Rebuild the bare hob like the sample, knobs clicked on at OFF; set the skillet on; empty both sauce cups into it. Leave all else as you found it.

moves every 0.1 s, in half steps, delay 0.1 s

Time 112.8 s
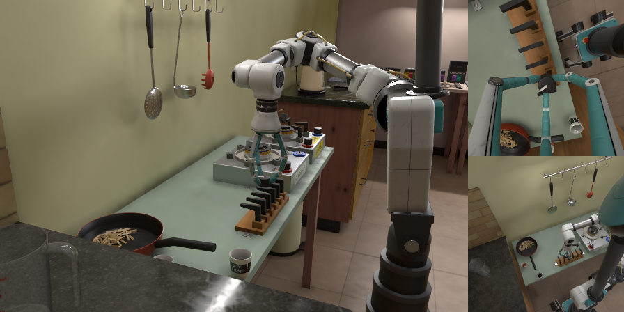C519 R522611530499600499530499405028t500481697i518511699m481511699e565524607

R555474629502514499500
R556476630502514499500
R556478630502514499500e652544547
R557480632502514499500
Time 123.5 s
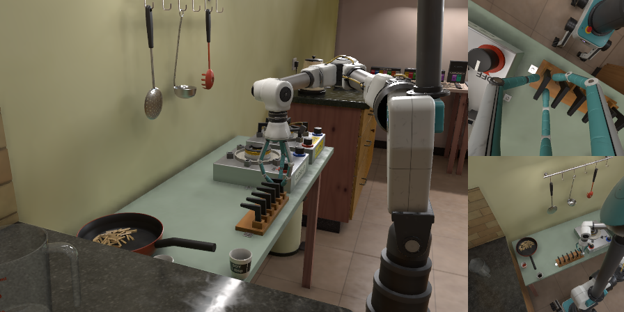C519 R537629565505600498460500408029t500479700i518511700m482510700e599545624

Rt500517496
Rt500518495
Rt500520493i496497499m504497499
Rt500520492i494493498m506493498
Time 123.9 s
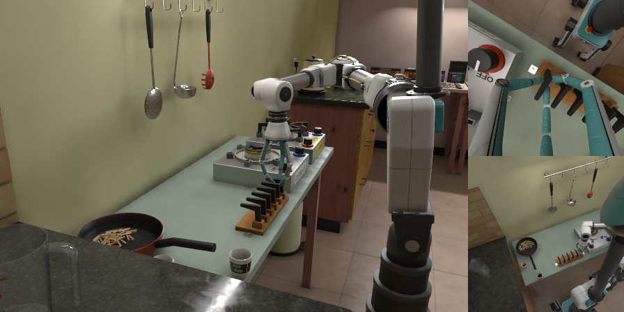C519 R537629565505600498460500408013t500491698i512510700m488509701e599545624

Rt500520491i492488497m507488496
Rt500520491i490482495m509483495
Ri490479494m510479493
Ri489477492m511477492
hold
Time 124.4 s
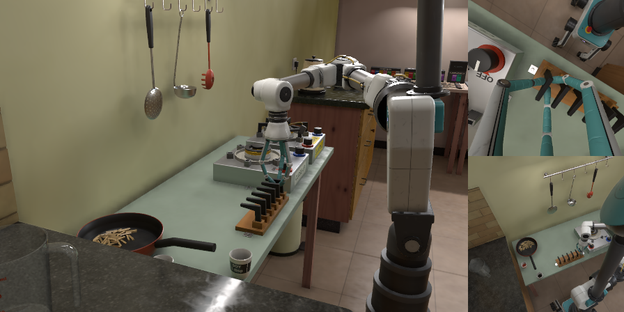C519 R537629565505600498460500408011t500493697i511510701m489510701e599545624

hold
hold
hold
R501478497
R502460499500502500500
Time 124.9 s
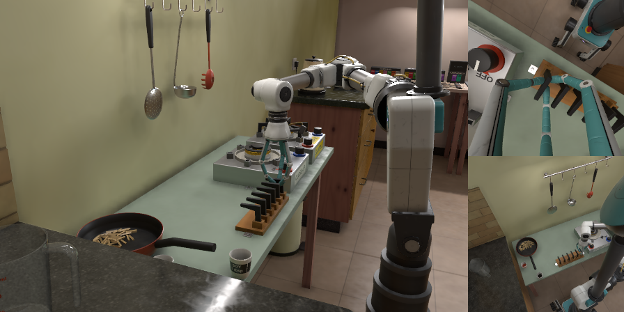C519 R537629565505600498460500408011t500491698i511508700m489507700e599545624

R502434503501506502500
R503418512501512502500
R503408538502522503500
R505404563501530504500
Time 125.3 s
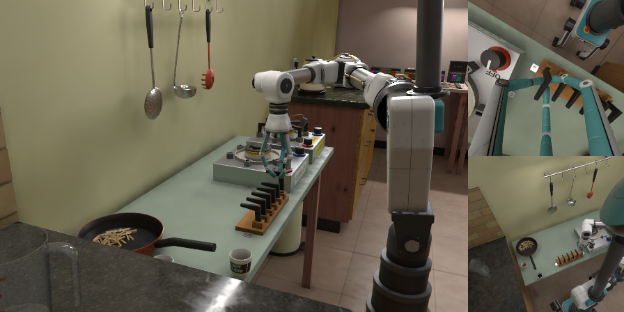C519 R537620566504600498458500409011t500490698i511507700m489507700e601543625

R507412588499534506500
R508422604500536507500e587506501
R508438614499536506500e581512500
R507452622502536506500e573516498
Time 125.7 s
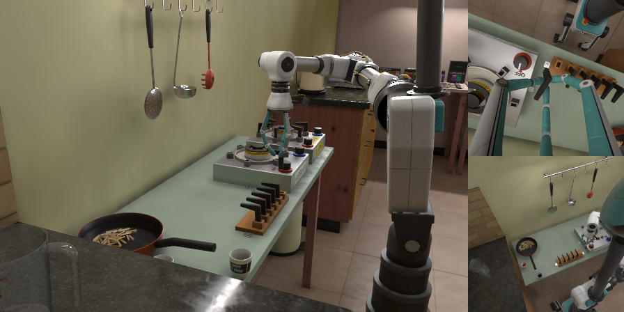C519 R537606579501600497442498418011t500490698i511507700m489507700e613543625

R507476624501536504500e567522497
R507498622501534504500
R506524594501530504500
R505538563501524504500
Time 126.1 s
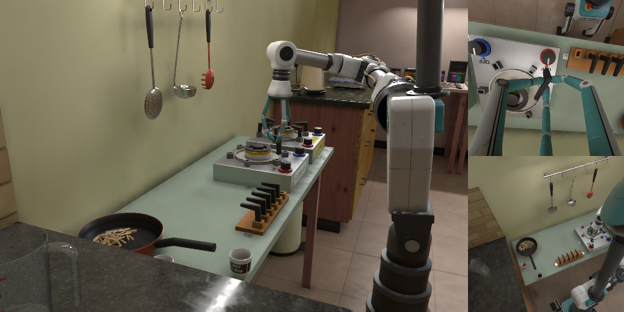C519 R538601599497600496427495432011t500490698i511507700m489507700e624546625

R502532529
R501516509501508502500
hold
hold
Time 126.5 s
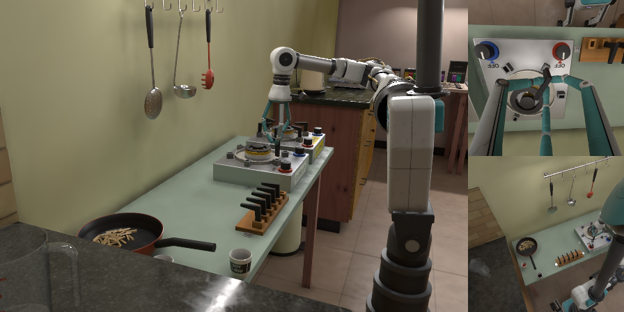C519 R538606608495600496420494440011t500490698i511507700m489507700e628549625

hold
R502504499499500503500
R502512499499500506500
R503520498
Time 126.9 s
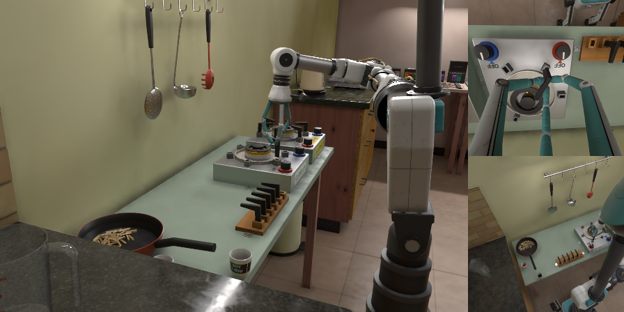C519 R538607608494600496420493441011t500490698i511507700m489507700e628549625

R503522498
R501516497498500501500
hold
hold
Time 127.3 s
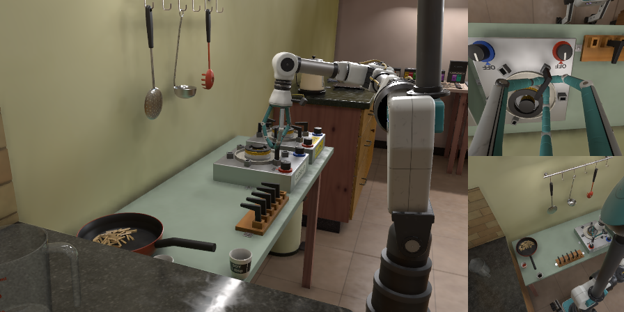C519 R538611608492600495420491441011t500490698i511507700m489507700e631550624

hold
hold
R502512496
R503526498
R503526498
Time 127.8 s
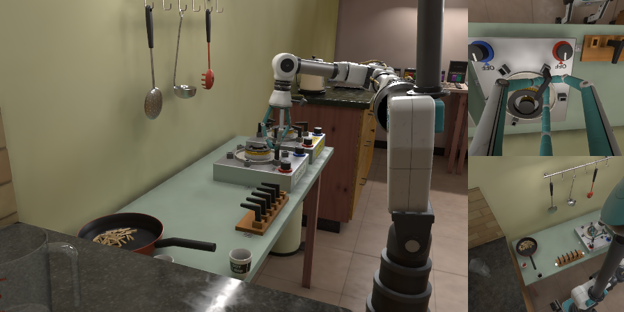C519 R538612608492600495420491441011t500490698i511507700m489507700e631550624

hold
R501502497
hold
hold
R501498497t500512496i499499500m501499500
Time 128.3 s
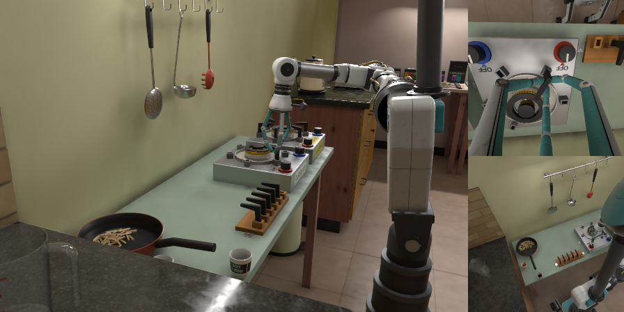C519 R538615608492600495420491441011t500490698i511507700m489507700e631551624

Rt500499500i500500501m500500501
R501496497i501500500m499500500
R501492497t500497500i501499499m499498499
R501474497t500498500i502500499m498500499
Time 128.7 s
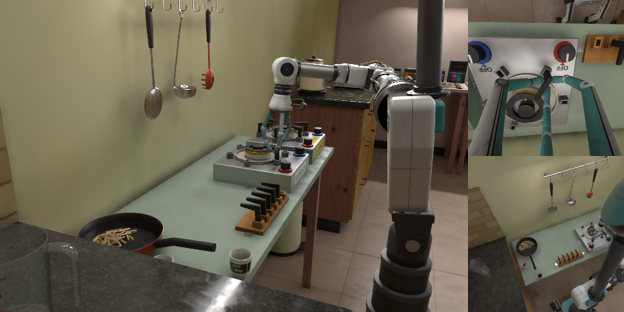C519 R538615608492600495420491441014t500489698i511509701m488509701e631551624

R499454491500498500500t500498500i503500500m497500500
R497442466502490499500t500492501i507502500m493503500
R492448433502482496500t500492501
R488468401504474495500t500495501i503501499m497501499
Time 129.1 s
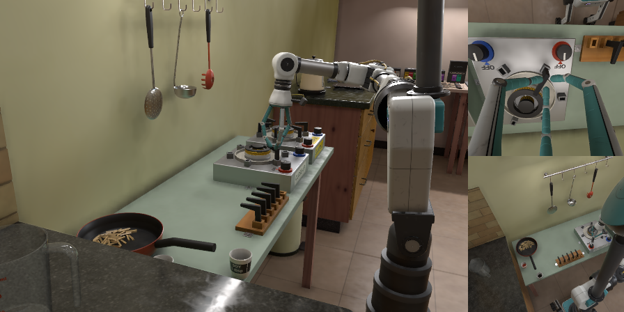C519 R538609607492600495421491440022t500484698i515510700m484509700e630550625

R484490379503470493500
R484510372503466493500
R484522369502466492500
R484532369502466492500
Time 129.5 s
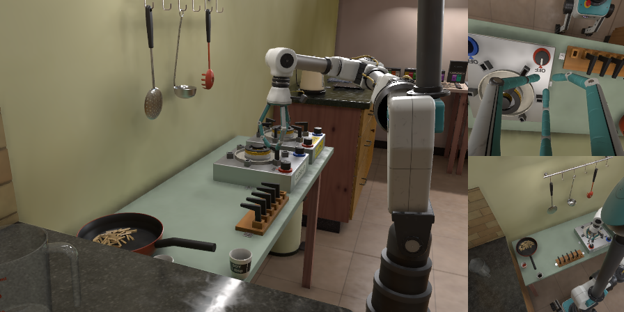C519 R536606590496600496431495428029t500479699i518511699m482511699e619546625

R484536369502466492500e400468493
R485544374500466493500e396466487
R486546380500466493500e394474480
R489550402499472496500
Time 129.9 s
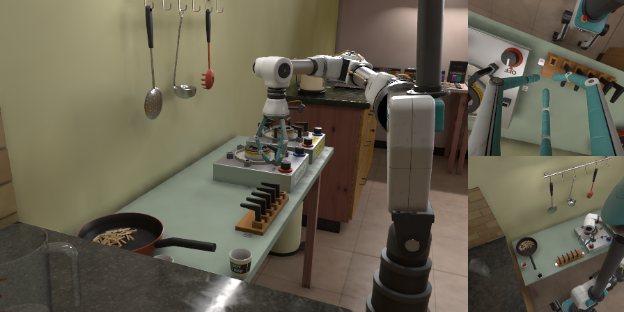C519 R533612569502600498447499415029t500479699i518511699m482510699e602541624

R492546429499478496500
R495530460499486498500
R500514481
hold
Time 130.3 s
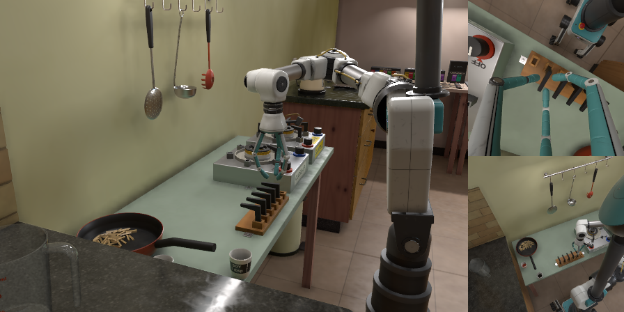C519 R532620555505600499459501409029t500479699i518511699m482510699e587540621

hold
hold
R503514498
R503528498
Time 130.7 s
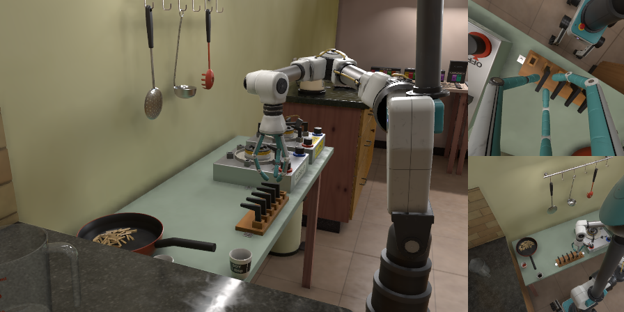C519 R531621555505600498460500408029t500479699i518511699m482510699e587540621

R505542497
R503542498
R502530496
R502514496
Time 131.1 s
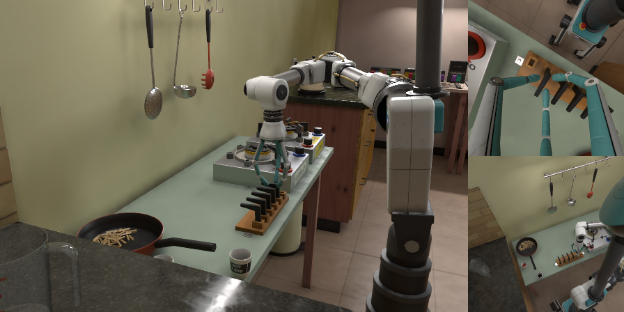C519 R532627555505600498460500408029t500479699i518511699m482510699e587542621

hold
hold
Rt500510501i491495500m509495500
Rt500516496
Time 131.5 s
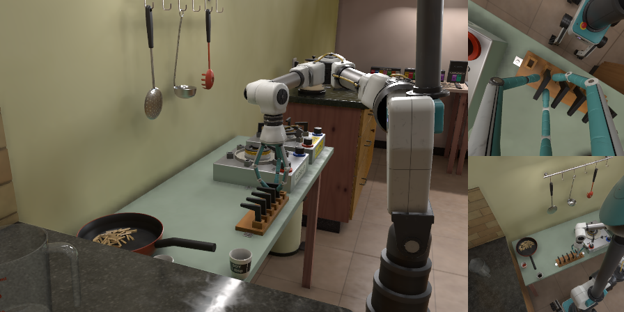C519 R532629555505600498460500408028t500480699i518510699m482510699e586543621

Rt500518495
Rt500520493i496497500m504497500
Rt500520492i494493499m506493499
Rt500520491i492488497m508488497
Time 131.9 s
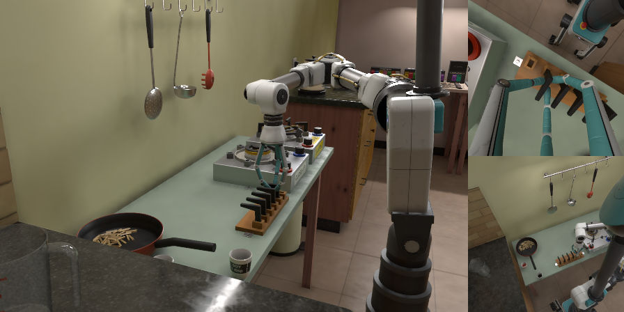C519 R532629555505600498460500408013t500493697i511511701m488511701e586543621

Rt500520491i491483495m510483495
Ri490478493m511479493
Ri490477492m511477492
hold
hold
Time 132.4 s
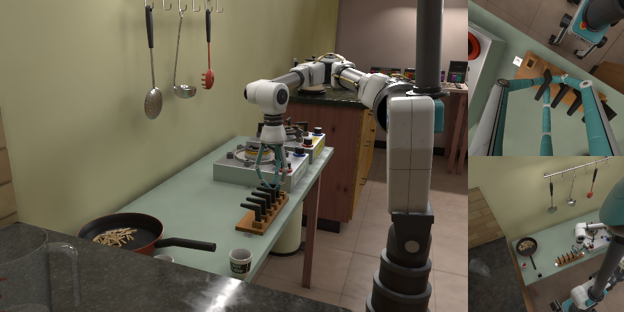C519 R532629554505600498460500408011t500491698i511508700m489508700e587543621

hold
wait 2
R502498499
hold
hold
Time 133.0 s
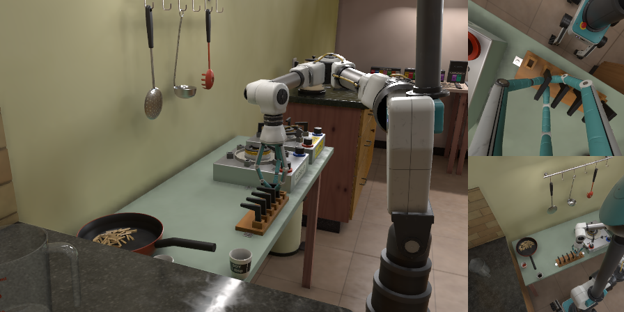C519 R532629554505600498460500408011t500490698i511507700m489507700e587543621

R502480499
R503458501
R502432503500492500500e522478505
R503416512498482501500e527470501
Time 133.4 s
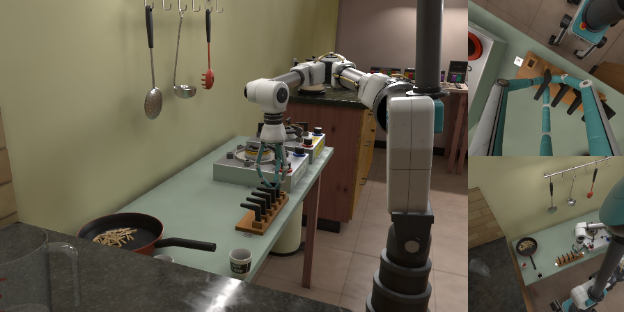C519 R532627555505600498460500408011t500490698i511507700m489507700e587543622

R503406534497468499500
R503406556497458499500
R502414577497454499500
R502424592498452501500
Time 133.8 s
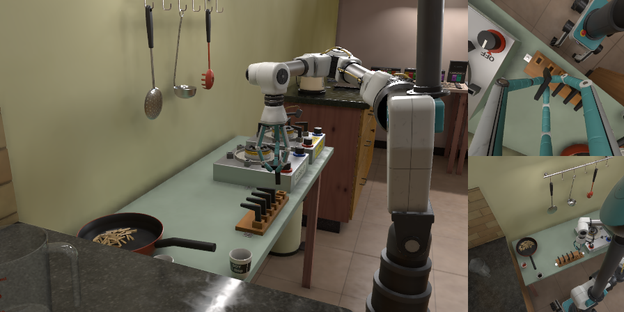C519 R532613559505600497474499403011t500490698i511507700m489507700e593538622

R503434600498452501500
R504440605498450501500
R506448608498450501500
R505456611498450501500
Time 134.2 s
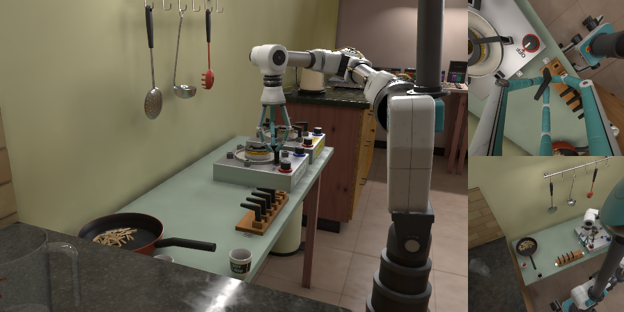C519 R533601576505600497501497400011t500490698i511507700m489507700e604539624

R505462614500452500500
R503466615500452500500
R503472615500452500500e533502500
R504476617498450501500
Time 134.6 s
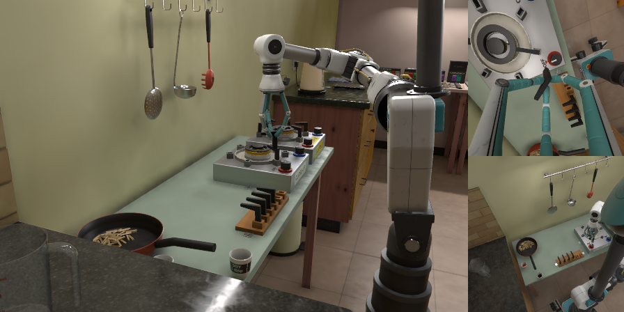C519 R533595595506600497529495404011t500490698i511507700m489507700e611541625

R504482617498450501500
R505488618498450501500
R504498619498450501500
R504504619499450503500
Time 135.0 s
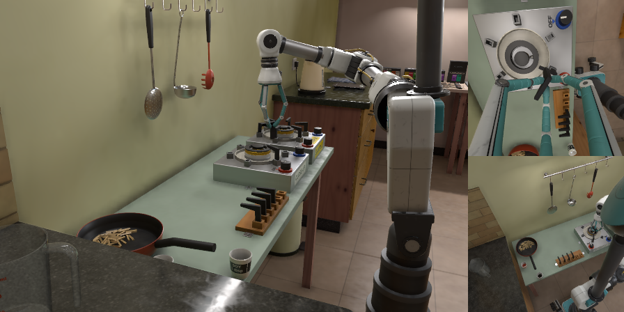C519 R534592615506600496554493416011t500490698i511507700m489507700e615541625

R504512617499450503500
R505520614499452503500
R503536608498452501500
R504550598498452501500
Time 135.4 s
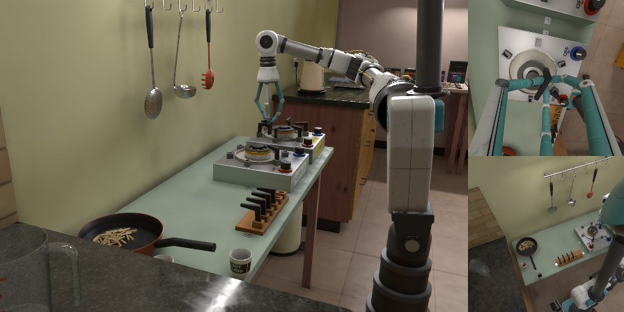C519 R534594635506600496575493435011t500490698i511507700m489507700e615543625

R503560574500456500500
R503560548501464502500
R503542522501476502500
R502520506
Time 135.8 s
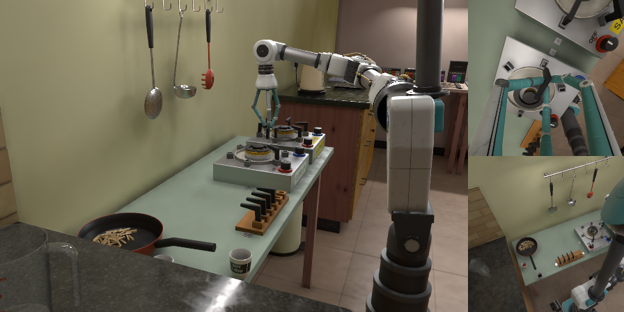C519 R534604649507600497589492456011t500490698i511507700m489507700e614545626

hold
hold
hold
hold
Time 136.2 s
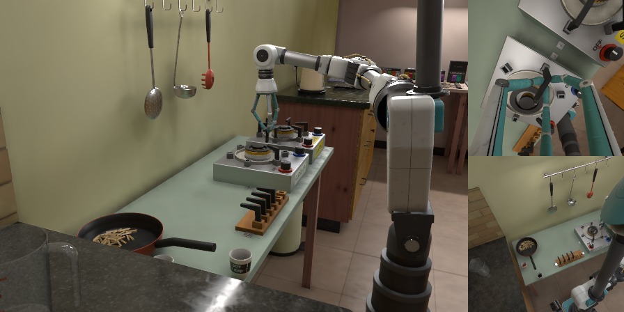C519 R534607650507600497592493461011t500490698i511507700m489507700e614546626

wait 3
R501494494
hold
hold
R501496497
Re496494501
hold
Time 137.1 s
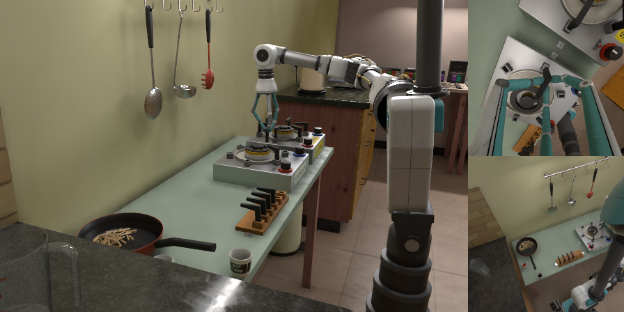C519 R534606650507600497592493460011t500490698i511507700m489507700e615546626

R501498497
R501506497499502498500
R499510498498504497500
R499514498
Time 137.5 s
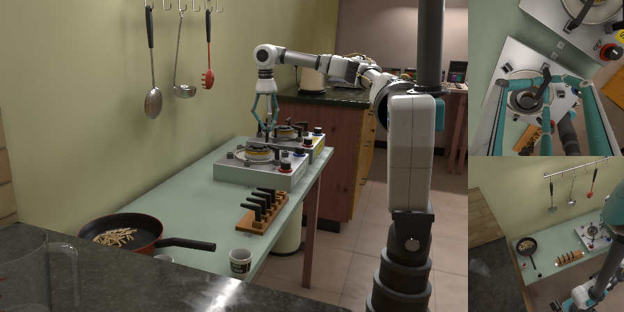C519 R534607650507600497591493460011t500490698i511507700m489507700e614545626

R499514498
R501514497
R501510497
hold
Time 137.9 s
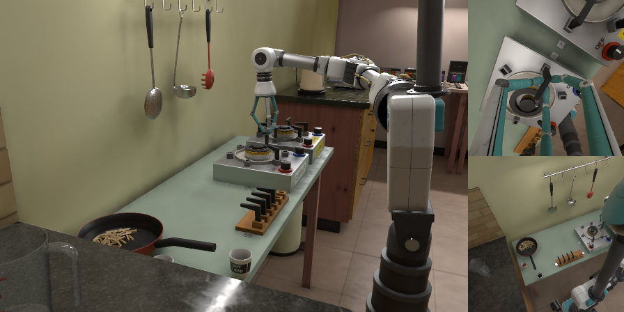C519 R534610650508600496591491459011t500490698i511507700m489507700e613546626

hold
hold
hold
R502512496
R502526496
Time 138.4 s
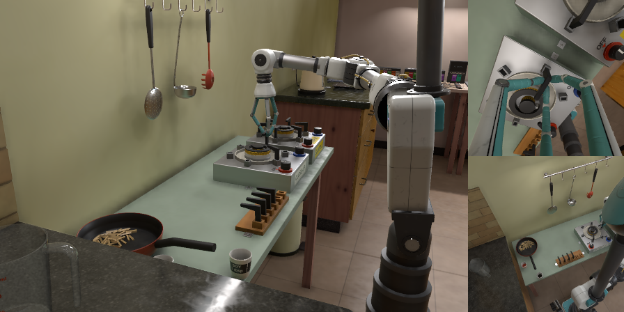C519 R534611650508600496591491459011t500490698i511507700m489507700e613546626

R503526498
R502514499
hold
hold
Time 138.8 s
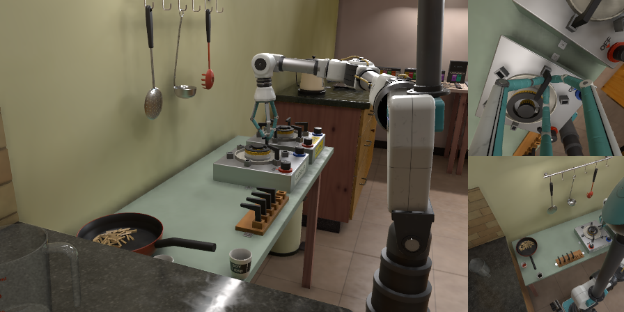C519 R534615650508600496591491459011t500490698i511507700m489507700e614547626

Rt500518493i499499499m501499499
R501498497t500506498i499500500m500499500
R501496497t500499500i500499500m500499500
R502490496t500496501i501497500m499497500
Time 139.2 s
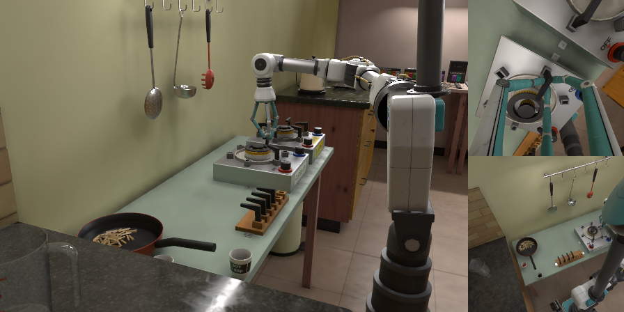C519 R534615650508600496591491459013t500492697i511510700m489510701e613547626

R502468496t500497500i502498499m498498499
R502446492500502500500t500498500i502500500m498500500
R498432463500514500500t500495500i506503499m494503499
R496436431503530501500t500491501i506503500m494503500
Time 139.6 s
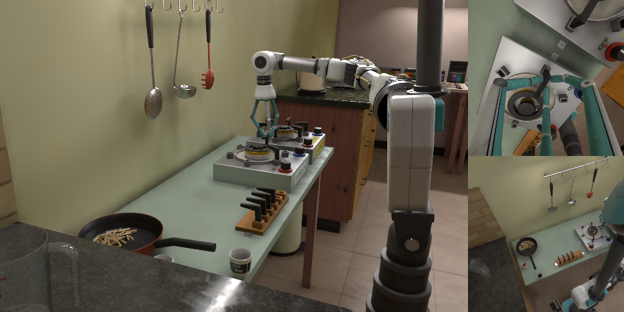C519 R534611650508600496591491459017t500487698i513508700m487509700e613546626

R494456399504542499500t500494501m495502499
R495474382504548499500i501500500m498500500
R494488373503550498500
R494498370503552498500
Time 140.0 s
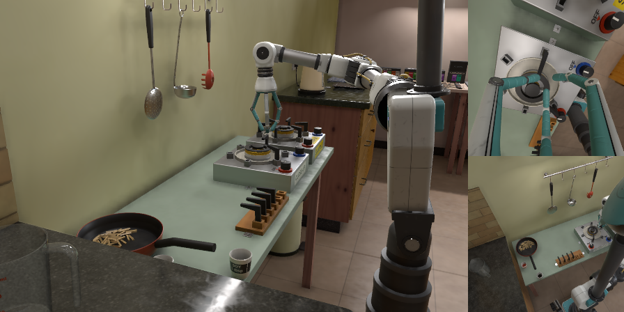C519 R533603637507600497581492442030t500479699i519511700m481511700e615545626

R494502370503552498500m501500500
R494504370503552498500
R494506370502552499500
R493510371502552499500
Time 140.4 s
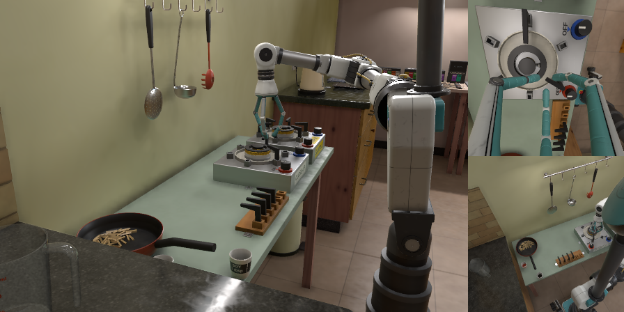C519 R532604616507600497560493421030t500479699i519511700m481511700e614545626

R494512373503552501500e474482500
R494514373503552501500e468478499
R494516373503552501500e459478496
R494518373502552499500e449484495
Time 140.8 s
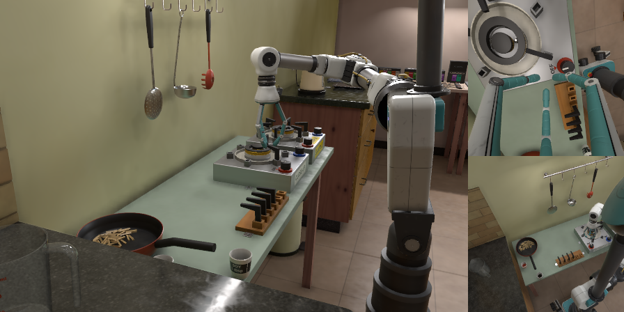C519 R530606595506600498535496406030t500479699i519511700m482511700e609543625

R494520373502552499500
R495522375502552499500
R495524375503552501500
R493528376503552501500
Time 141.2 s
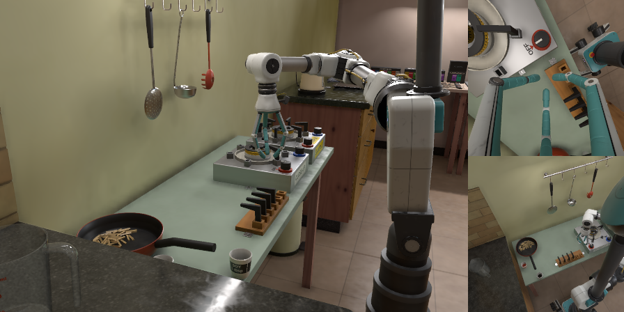C519 R529609575506600498506497400030t500479699i519511700m482511700e599540624

R493532376503552501500e415486476
R494538380502550499500
R496542398502546499500
R497544421500538500500
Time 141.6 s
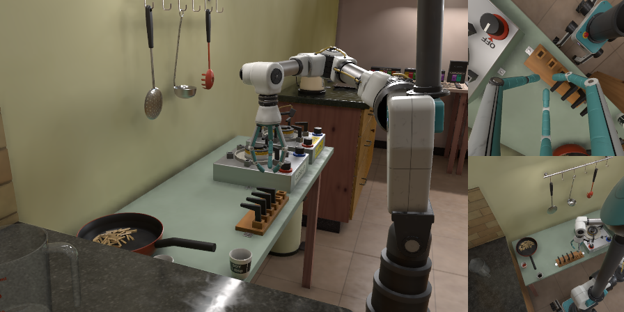C519 R528615555505600498477500403030t500479699i519511700m482511700e584537620

R500532452500526500500
hold
hold
hold
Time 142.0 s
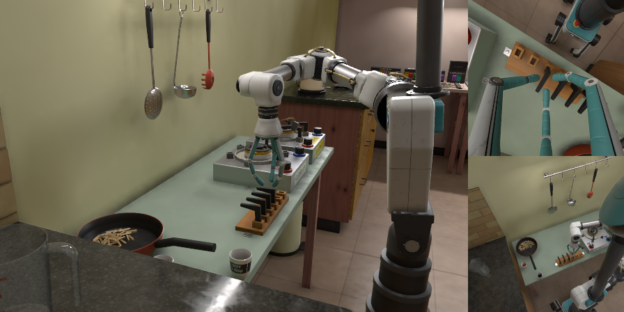C519 R527621544506600498460500408030t500479699i519511700m482511700e575538617

hold
hold
R501498497
hold
R499500498
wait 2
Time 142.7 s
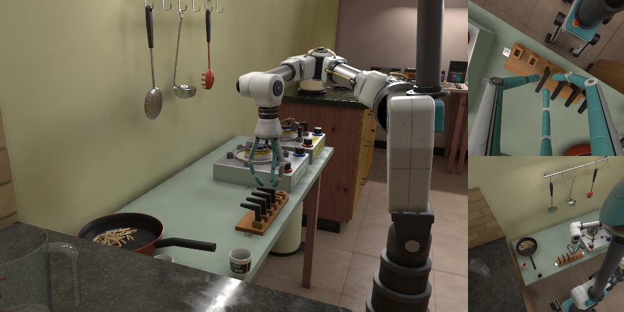C519 R527621544505600498460500408030t500479699i519511700m482511700e576538617

hold
R502512496
R504526495501500502500
R504538495
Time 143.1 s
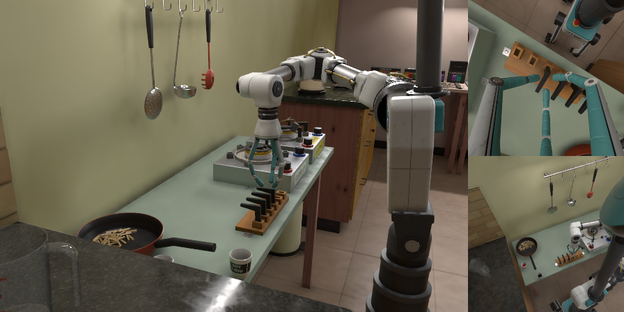C519 R527622544505600498460500408030t500479699i519511700m482511700e576538617

R505538497
R503526498
R503514498
hold
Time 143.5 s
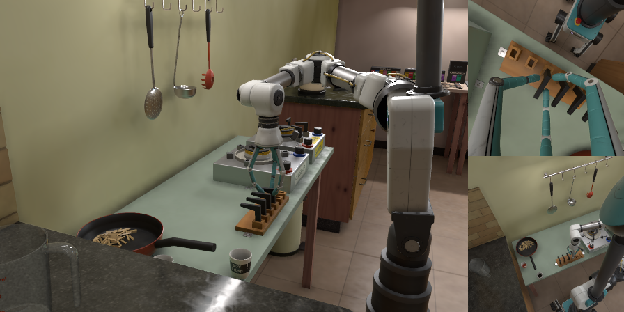C519 R527628544505600498460500408030t500479699i519511700m482511700e575541617

hold
hold
Rt500510501i491495500m509494500
Rt500516497
Rt500517496
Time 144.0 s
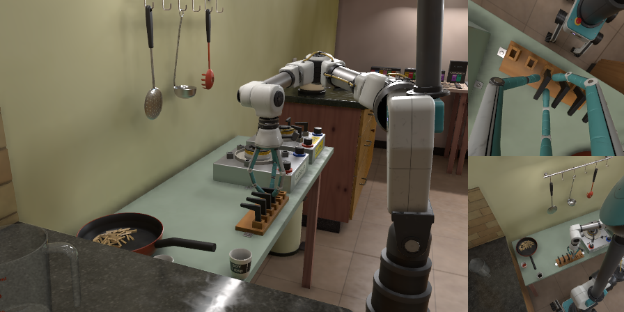C519 R528629544505600498460500408024t500482699i516510700m484510700e575542617

Rt500520492i496497499m504497499
Rt500520491i494493497m507493497
Rt500520491i492488496m509489496
Rt500520491i491483494m510483494
